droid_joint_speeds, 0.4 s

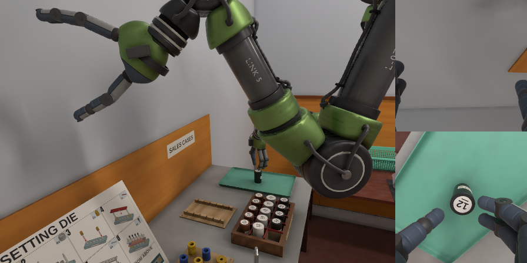R joints 20 -1 84 -22 -48 -146, 475 -393 96, 0 0 -100, -71 70 0, 39, tips 0 -29 145, 12 28 146, -12 28 146. L joints 27 14 137 0 -108 0, 559 468 601, 88 46 -13, -11 -6 -99, 126, tips 0 75 145, 12 -74 147, -12 -74 147. Torso joints 813. Base. Camera 201 748 604, 44 -86 -28, -90 -44 -6

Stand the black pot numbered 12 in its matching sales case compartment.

[-0.01, 0.04, -0.21, -0.07, 0.16, 0.10, 0.69, 0.000, 0.000, 0.000, 0.000, 0.000, 0.000, 0.000, 0.000, 0.000, 0.00, 0.00, 0.00, 0.00, 0.00, 0.00, 0.00, 0.000, 0.000, 0.000, 0.000, 0.000, 0.000, 0.000, 0.000, 0.000, 0.000, 0.000, 0.000, 0.000]
